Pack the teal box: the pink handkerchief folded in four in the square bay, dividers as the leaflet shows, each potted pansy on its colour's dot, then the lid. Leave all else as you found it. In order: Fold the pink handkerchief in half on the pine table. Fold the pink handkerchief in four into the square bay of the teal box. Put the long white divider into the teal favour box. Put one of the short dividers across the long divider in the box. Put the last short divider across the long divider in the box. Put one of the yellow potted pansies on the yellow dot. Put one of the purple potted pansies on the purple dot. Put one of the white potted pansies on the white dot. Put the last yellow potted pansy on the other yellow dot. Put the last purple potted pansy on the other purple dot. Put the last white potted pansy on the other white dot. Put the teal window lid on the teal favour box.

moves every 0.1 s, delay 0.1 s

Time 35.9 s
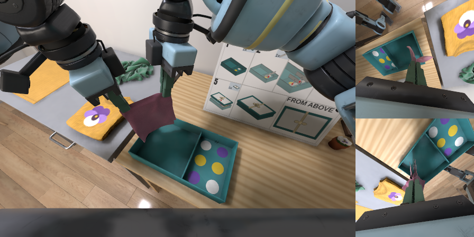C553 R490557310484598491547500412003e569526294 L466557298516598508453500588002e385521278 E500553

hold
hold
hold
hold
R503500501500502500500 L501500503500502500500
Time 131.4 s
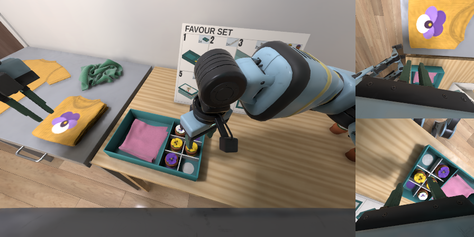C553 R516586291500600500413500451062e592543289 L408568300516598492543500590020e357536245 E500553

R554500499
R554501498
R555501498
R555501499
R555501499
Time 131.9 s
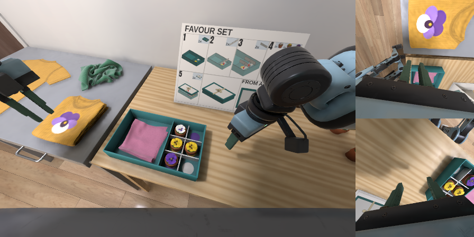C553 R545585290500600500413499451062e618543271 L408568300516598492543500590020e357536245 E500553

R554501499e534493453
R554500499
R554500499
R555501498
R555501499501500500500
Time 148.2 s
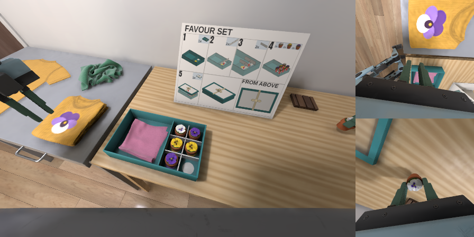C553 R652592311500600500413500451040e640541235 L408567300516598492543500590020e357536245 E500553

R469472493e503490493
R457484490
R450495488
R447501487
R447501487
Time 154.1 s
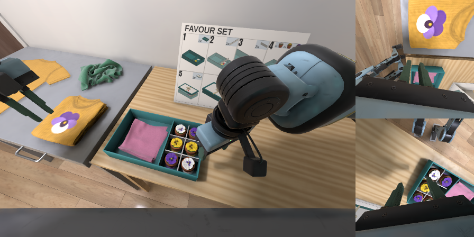C553 R527584283500600500409500459060e603542284 L408567300516598492543500590020e357536245 E500553

R552500509500506500500
R553499508501507500500e548496459
R553499505500506500500e543494456
R553500503500506499500
R553500501500507499500
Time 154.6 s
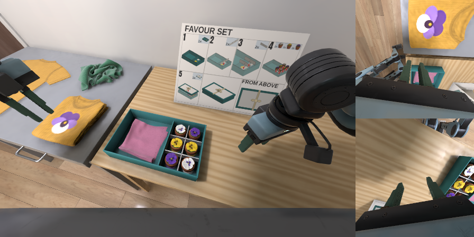C553 R553584286499600500405499469060e624541266 L408568300516598492543500590020e357536245 E500553

R553499500500507500500
R553499499500506500500
R553500498500506499500
R552500496500506499500
R552499495500507500500
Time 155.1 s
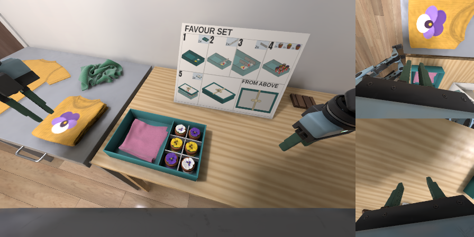C553 R582584286500600500402500481060e639539238 L408568300516598492543500590020e357536245 E500553

R552499493500507500500
R552499493500506499500
R553500493500506499500
R553500493501507500500
R552499492501507500500e500498469
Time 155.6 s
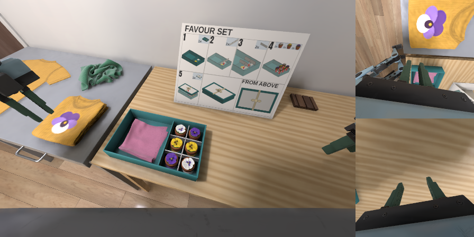C553 R611584281500600500400500493060e643536214 L408568300516598492543500590020e357536245 E500553

R552499492500506500500
R552499493500506499500
R553500493500506499500
R553499493500507499500
R553499493500507500500
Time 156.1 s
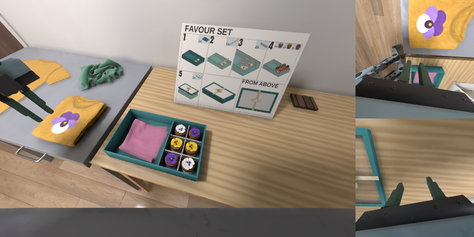C553 R640583277500600500400500505060e643534201 L408568300516598492543500590020e357536245 E500553

R552499493500506500500
R553500493500506499500e500504499
R553500493500507499500
R553500493500507499500
R552500493500506499500
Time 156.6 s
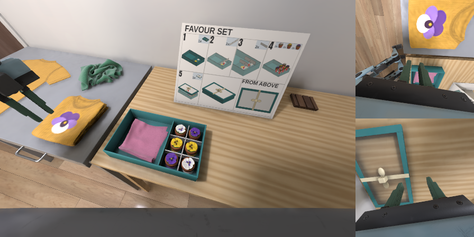C553 R669583272499600500401499517060e642534200 L408567300516598492543500590020e357536245 E500553

R551500493500506499500
R546500494500506499500
R540502496500505499500
R525508498
R512512500500501499500
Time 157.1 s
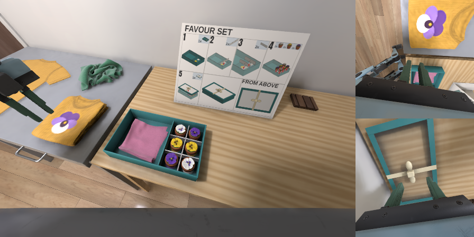C553 R693583268499600500404499527060e643535210 L408567300516598492543500590020e357536245 E500553

R504508501
hold
hold
hold
hold
R500505498500501500490
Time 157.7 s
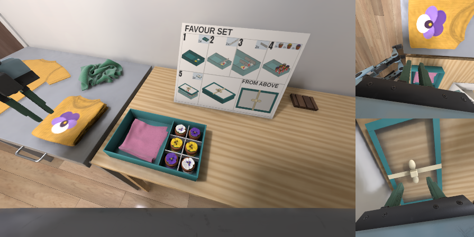C553 R695586268500600500404500527060e643536212 L408567300516598492543500590020e357536245 E500553

R499511497
R499517496
R499521496501500500500
R499521496
R500519498
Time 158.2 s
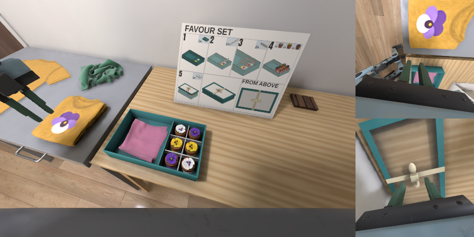C553 R695593267500600500404500528050e643535209 L408567300516598492543500590020e357536245 E500553

R500516499
R500512500
R500507500
hold
hold
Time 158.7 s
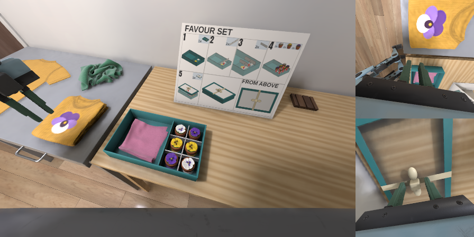C553 R695601266500600500404500528050e643536209 L408567300516598492543500590020e357536245 E500553

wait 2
R500500500500501500460
R500500500500501501460
R500500500500500500460
R500500501500499500467
R500500500
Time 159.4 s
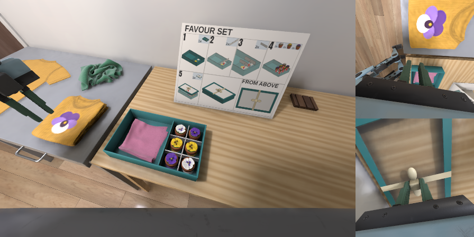C553 R695601266500600500404500529024e643536209 L408567300516598492543500590020e357536245 E500553

R500500500500500500500
hold
hold
R500493500
R500484500
R499472500500498500500
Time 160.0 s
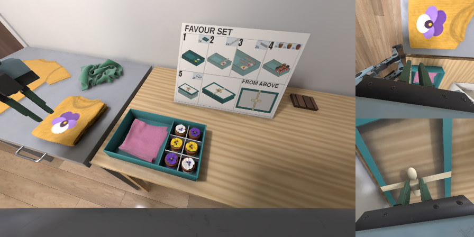C553 R695599266500600500404500529023e643535209 L408567300515598492543500590020e357536245 E500553

R498463500500496500500
R492457500500492500500
R483458501500489500500e500499492
R467473504500488500500e499500485
R453489507500488500500e499499482
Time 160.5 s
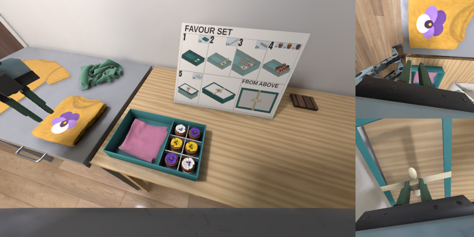C553 R691580267500600501402500518023e643534206 L408567300515598492543500590020e357536245 E500553

R447498508499489500500
R445500508500489501500
R445500508500489501500
R446500507500490501500
R446501508499490501500e500502499
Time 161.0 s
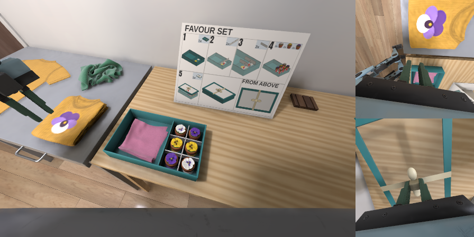C553 R661577271501600501400501494023e642533197 L408567300515598492543500590020e357536245 E500553

R446501508499489501500e501504504
R445501509500489501500
R445500508500489501500
R445500508500489501500
R446500508500490501500
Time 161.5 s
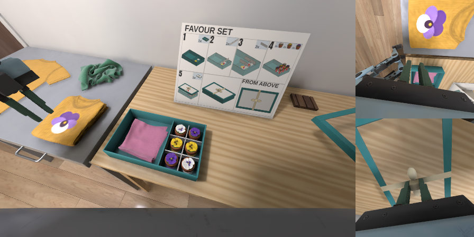C553 R634577276501600500403501476023e642534200 L408567300515598492543500590020e357536245 E500553

R447500508500490501500
R446500508499489501500
R446500508499489500500
R446500508500489500500
R446500508500489501500
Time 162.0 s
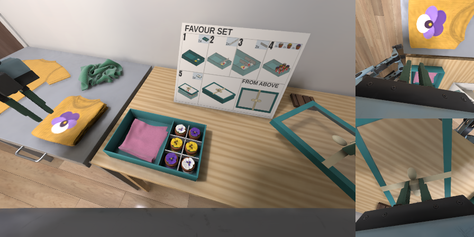C553 R605577280500600500409500458023e643535215 L408567300515598492543500590020e357536245 E500553

R447500507500489501500e493503548
R447500507500490500500
R447499508500490500500
R447500508499489500500
R447499508500489500500
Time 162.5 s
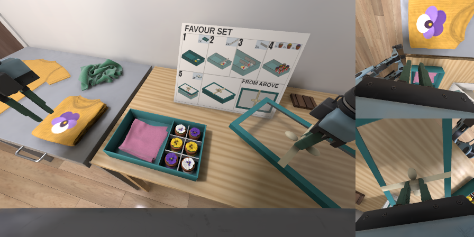C553 R576577285500600500420500441023e638538242 L408567300515599492543500590020e357536245 E500553

R447499508500489501500e470500551
R447499508500489501500
R447499508500490500500
R447500507500490500500
R447500507500489501500e454496538
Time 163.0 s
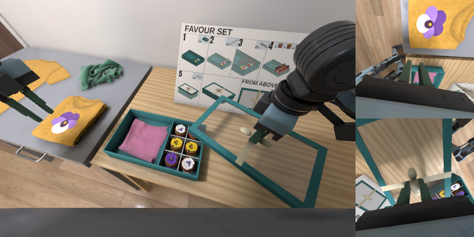C553 R547577289500600500433500425023e619539271 L408568300515599492543500590020e357536245 E500553

R446499508500489501500e454486533
R447499508501489500500e452485529
R447499508501490500500e451491525
R447499508500490501500e449496521
R447499508500489501500e449498517
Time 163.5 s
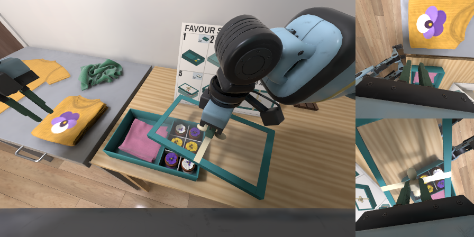C553 R515576294501600500451500413023e588533291 L408567300515598492543500590020e357536245 E500553

R447500508500489501500e450496513
R448500508500490500500e450496509
R453499507501490500500
R459500506501491501500
R472502505500494501500
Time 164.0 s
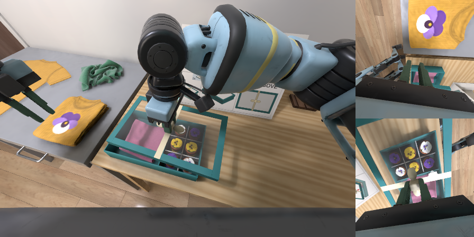C553 R490577298501600500468500405023e566533296 L408569300515598492543500590020e357536245 E500553

R484504503
R493503501500499500500
hold
hold
hold
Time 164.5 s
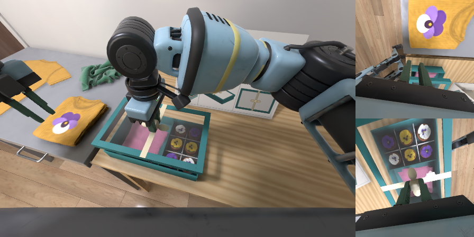C553 R481578300500600500473500404023e557534296 L408568300516598492543500590020e357536245 E500553

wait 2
R500500501
R500502501
R500505500500500501500
R500506500
R501506500
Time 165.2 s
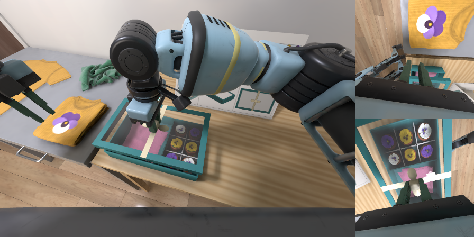C553 R481580300500600500473500404023e557535296 L408568300516598492543500590020e357536245 E500553

R500505500
R500505500
R500505500500500501500
R500506500
R501506500
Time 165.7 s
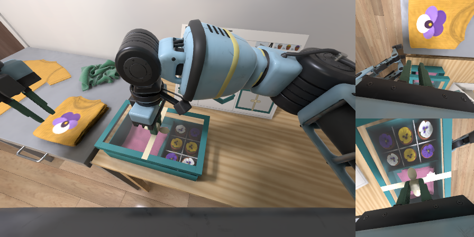C553 R481583300499600500473499404023e558537296 L408568300516598492543500590020e357536245 E500553

R501506500500501500500
R500505500
R500505500
R500505500500500501500
R500506500
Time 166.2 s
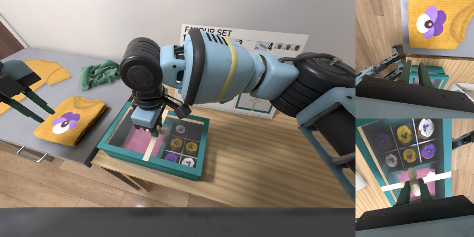C553 R482586300498600500473499404023e559538296 L408568300516598492543500590020e357536245 E500553

R500506500
R500506500
R500505500
R500505500
R500505500
